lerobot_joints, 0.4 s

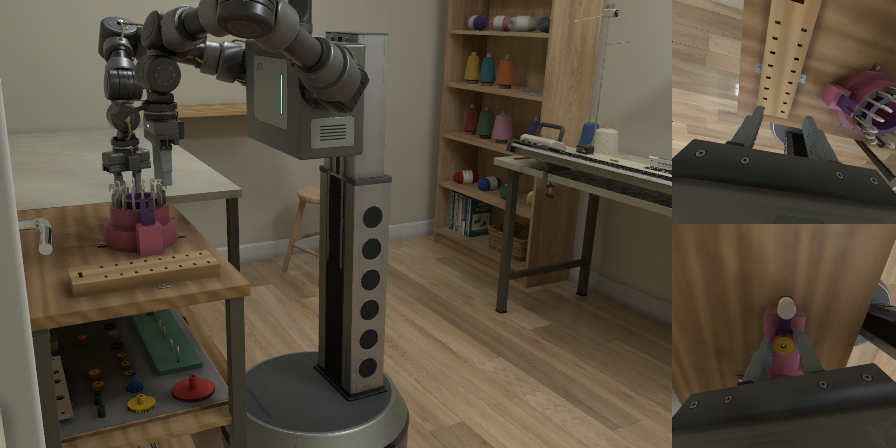R joints 104 18 -118 112 -63 4 76, 471 -145 78, 0 0 -100, -97 -26 0, 34. L joints 122 33 -117 118 -71 20 -10, 472 240 212, 0 0 -100, -2 -100 0, 55. Torso joints 683. Base. Camera 807 1631 531, -45 -85 -29, -88 47 2
{"right_j1.pos": 104.2, "right_j2.pos": 18.3, "right_j3.pos": -118.1, "right_j4.pos": 111.6, "right_j5.pos": -63.4, "right_j6.pos": 4.2, "right_j7.pos": 76.2, "right_grip.pos": 31, "left_j1.pos": 122.4, "left_j2.pos": 33.3, "left_j3.pos": -116.5, "left_j4.pos": 117.5, "left_j5.pos": -70.7, "left_j6.pos": 19.9, "left_j7.pos": -10.0, "left_grip.pos": 50, "t1.pos": 683.3, "forward.pos": 0.0, "left.pos": 0.0, "turn_left.pos": 0.0}

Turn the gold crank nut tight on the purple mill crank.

{"right_j1.pos": 106.6, "right_j2.pos": 16.8, "right_j3.pos": -122.5, "right_j4.pos": 111.8, "right_j5.pos": -58.9, "right_j6.pos": 5.1, "right_j7.pos": 21.5, "right_grip.pos": 31, "left_j1.pos": 122.2, "left_j2.pos": 33.3, "left_j3.pos": -116.6, "left_j4.pos": 117.5, "left_j5.pos": -70.6, "left_j6.pos": 19.7, "left_j7.pos": -9.9, "left_grip.pos": 50, "t1.pos": 684.8, "forward.pos": 0.2, "left.pos": 0.0, "turn_left.pos": 0.0}
